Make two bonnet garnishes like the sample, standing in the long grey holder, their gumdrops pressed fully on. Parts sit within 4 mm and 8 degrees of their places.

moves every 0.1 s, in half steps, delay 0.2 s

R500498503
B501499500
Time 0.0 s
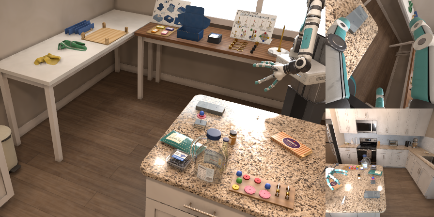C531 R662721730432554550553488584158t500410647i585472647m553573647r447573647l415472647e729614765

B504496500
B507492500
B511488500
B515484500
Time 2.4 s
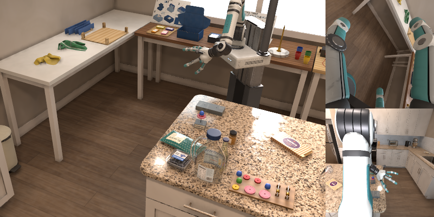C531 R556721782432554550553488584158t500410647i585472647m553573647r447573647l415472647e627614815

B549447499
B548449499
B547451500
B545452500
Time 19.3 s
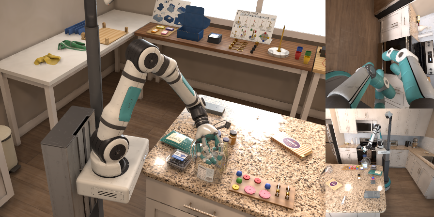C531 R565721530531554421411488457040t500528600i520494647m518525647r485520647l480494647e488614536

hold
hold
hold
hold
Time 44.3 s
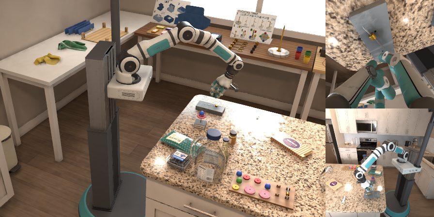C531 R598767744460592504409460510039t500528599i512494648m518525647r486520647l488494649e538655720

hold
Rt500500501
Rt500500499i503502500l497501500
Rt500499499
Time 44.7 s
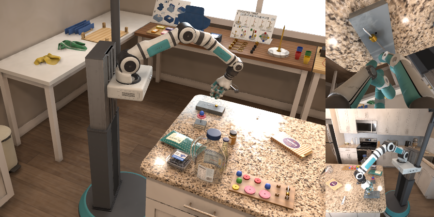C531 R599768744461592504409460510039t500528600i512494648m518525647r486520647l488494649e538656720

Ri503501500
Rt500500499i503500500l498500500
Rl498499500
Ri502499500l498499500
Rt500500501i502499500l498499500
Ri502499500l498499500
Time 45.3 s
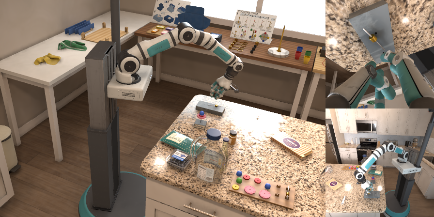C531 R599768744461592504409460510039t500528598i516495648m518525647r486520647l484495648e538656720

Rt500500502i502499500l498499500
Ri502499500l498499500
Ri502499500l498499500
Rt500500501i502499500l498500500
Rt500501501i502499500l498500500
R499504496502500500500t500501500i501500499l499500499
R502518492t500500499
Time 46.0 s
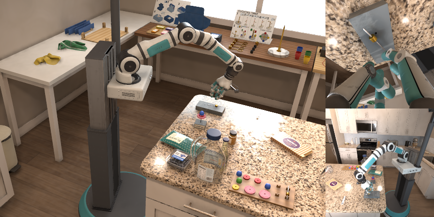C531 R599768744461592504409460510039t500528601i519493648m518525647r486520647l481494648e538656720

R505532489l500500499
R507542487500502502500l500500499
R507542489
R502538492
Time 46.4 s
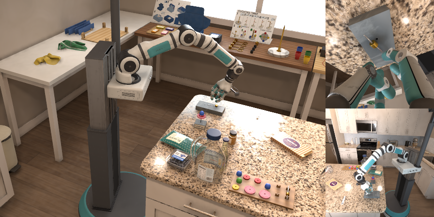C531 R600773743460592505409460510040t500528600i520494647m518525647r486520647l481494647e540660720

R499530496
R499524498
R498514500
hold
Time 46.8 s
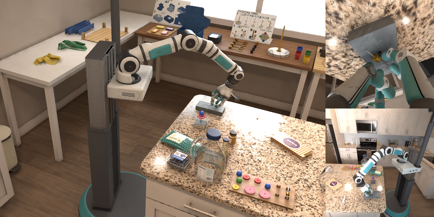C531 R601781741459591505409459511039t500528600i520494647m518525647r486520647l481494647e543666720

hold
Ri500500499
hold
hold
Ri495501500l505502500
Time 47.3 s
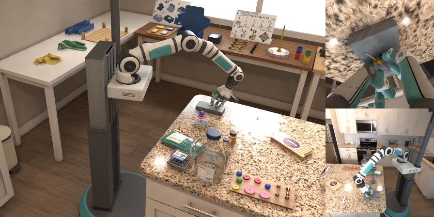C531 R601782742460591505409459511040t500528600i519494646m518525647r486520647l481494647e543668720

hold
Ri495502500l505502500
Ri495502500l505501500
Ri495502500l505501500
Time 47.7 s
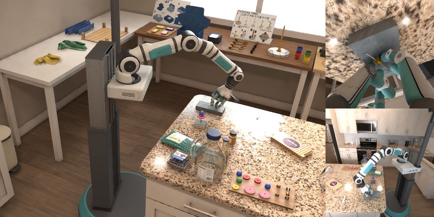C531 R601783742460591505409459511040t500528600i516495646m518525647r486520647l484495647e543668720

Ri495501500l505501500
Ri495501500l505501500
Ri494500499l506500499
Ri494500499l506500499
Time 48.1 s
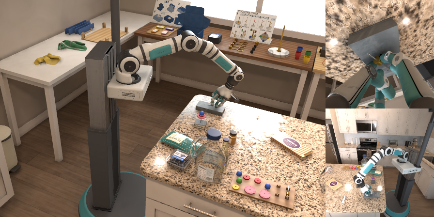C531 R601782742460591505409459511039t500528600i514496648m518525647r486520647l486496648e543668720

Ri494499499l507499498
Ri493499499
hold
hold
R496494499
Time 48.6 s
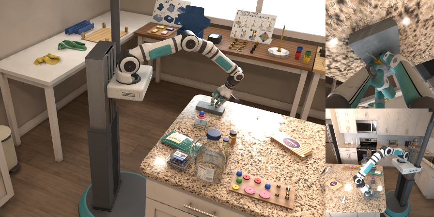C531 R601782742460591505409459511039t500528600i514496650m518525647r486520647l487496650e543668720

R496488499
R496482499
R497482497i492501497l507501497
R499486498
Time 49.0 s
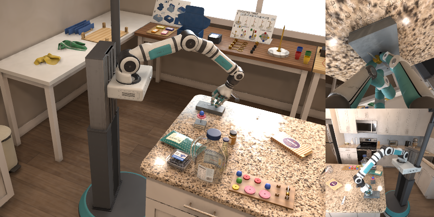C531 R601781742459591505409459511040t500528600i514495651m518525647r486520647l487495650e543667720

Rl507500498
hold
hold
hold
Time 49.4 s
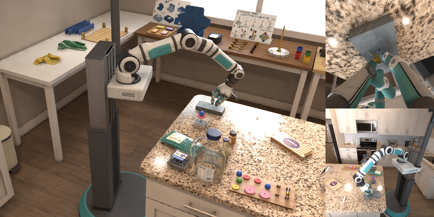C531 R601779742460591505409459511040t500528600i513495651m518525647r486520647l487495650e542665720

R496478499
R492460498496502499500
R474460496480508499500
R456474493459514498500
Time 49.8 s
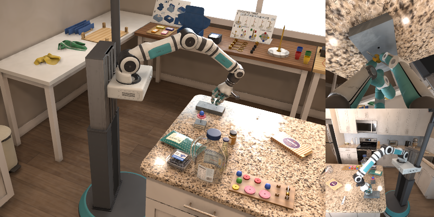C531 R601776742460591505409459511039t500528600i513495651m518525647r486520647l487495651e542664720

R448484494448518495500
R449488490443518488500
R452486486445518482500
R456482487446516477500
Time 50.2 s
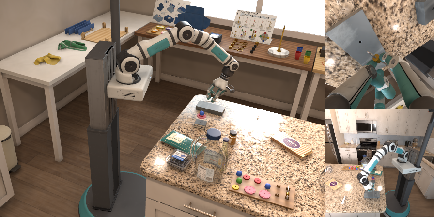C531 R592771740462590481411469533040t500528600i513495651m518525647r486520647l487495651e537656725

R462480489448514469500
R465480491451512463500
R470480495455508458500
R474480496460506453500
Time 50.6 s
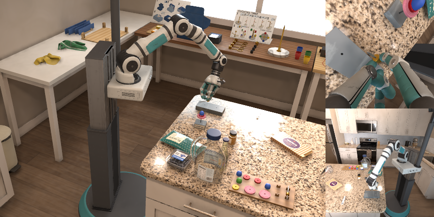C531 R584767736476583450413504549039t500528600i513495651m518525647r486520647l487495651e530649733

R477482501465502448500
R482482506470500445500
R485484513479496443500
R485486519486492441500
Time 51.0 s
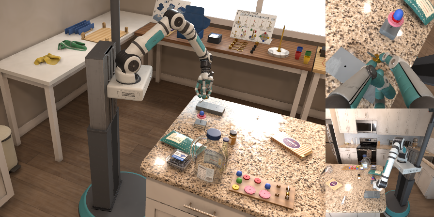C531 R580763736502570428424548544040t500528600i513495651m518525647r486520647l487495651e522644741

R484488525492488440500
R486492532498484442500
R485506535506482448500
R486524534510482457500
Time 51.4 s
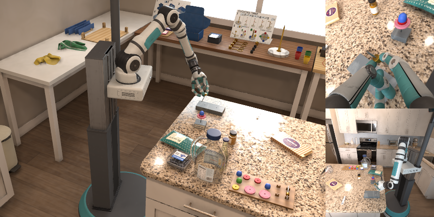C531 R578760741535554424450580534039t500528600i513495651m518525647r486520647l487495651e514642748

R491534520507490473500
R496536507503496488500
R498522500
hold
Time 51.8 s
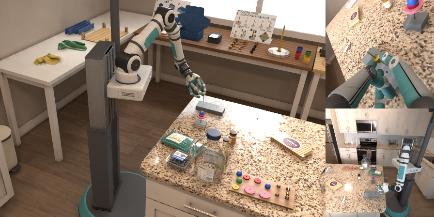C531 R576766747556546431469589534040t500528600i513495651m518525647r486520647l487495651e510645755

hold
hold
R507502504
R514506510
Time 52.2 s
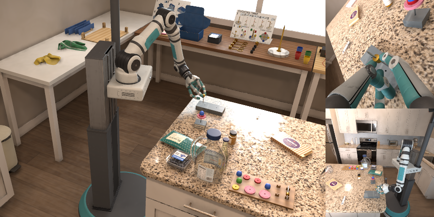C531 R576768747557546431470589534040t500528600i513495651m518525647r486520647l487495651e511647757

R516510510
R514510510
R509510506
R501510502
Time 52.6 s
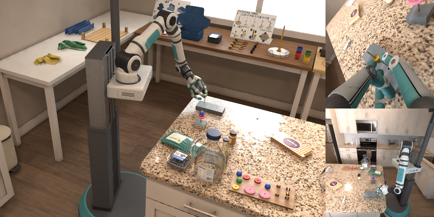C531 R580770749556546431469589534039t500528600i513495651m518525647r486520647l487495651e512650757

hold
R499500498
R499498498
hold
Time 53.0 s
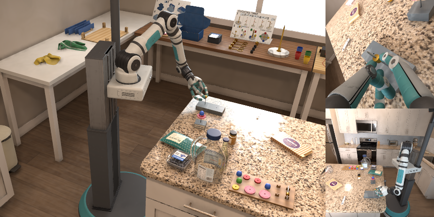C531 R581772750556546431470589534040t500528600i513495651m518525647r486520647l487495651e513652758

hold
R498502500
R498504500
R496506499
R497508497
